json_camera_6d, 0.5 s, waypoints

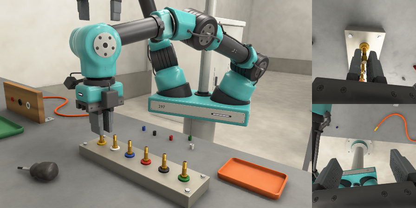R -163 -253 718, -3 96 28, -93 -13 34, 94. L -127 54 583, -1 96 27, 70 -18 69, 14. Camera 288, 3 -96 -28
{"right": {"position": [-0.163, -0.253, 0.718], "rotation": [-0.363, 0.249, -0.898, -0.931, -0.131, 0.340], "gripper": 0.094}, "left": {"position": [-0.127, 0.054, 0.583], "rotation": [-0.716, -0.193, 0.671, 0.698, -0.185, 0.692], "gripper": 0.014}}

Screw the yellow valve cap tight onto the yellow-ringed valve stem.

{"right": {"position": [-0.163, -0.254, 0.718], "rotation": [-0.363, 0.249, -0.898, -0.931, -0.131, 0.340], "gripper": 0.094}, "left": {"position": [-0.129, 0.051, 0.584], "rotation": [-0.999, -0.044, 0.032, 0.043, -0.289, 0.956], "gripper": 0.014}}
